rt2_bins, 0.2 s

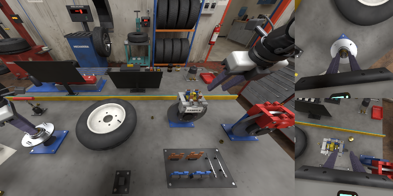R 479 -291 1129, 43 0 -91, 1 -100 0, 50. L 396 555 941, 0 0 -100, -63 -78 0, 34. Base. Head 0 43. Camera 153 0 1373, 73 0 -68, 0 -100 0

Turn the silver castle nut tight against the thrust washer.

0 128 128 128 128 128 128 156 128 128 128 128 128 211 187 128 128 128 128 128
